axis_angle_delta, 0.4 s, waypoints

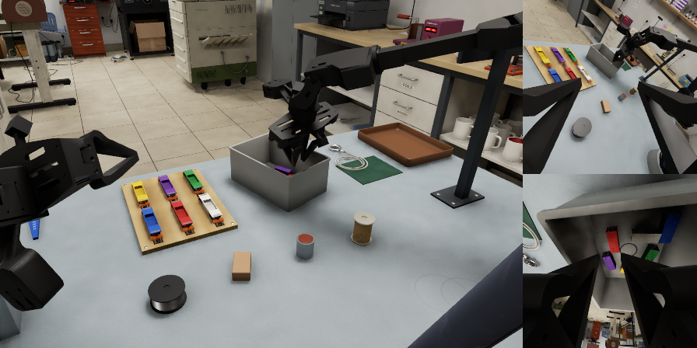R 481 -139 72, 33 -3 -94, -27 95 -13, 26. L 273 212 222, 58 -76 -31, -60 -65 47, 66. Camera -148 198 428, 81 -33 -49, -38 -93 0

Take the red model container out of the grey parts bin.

right position: 0.2 0.0 -3.5; rotation: -0.74 0.15 -0.65 0.6
left position: 0.0 0.0 0.0
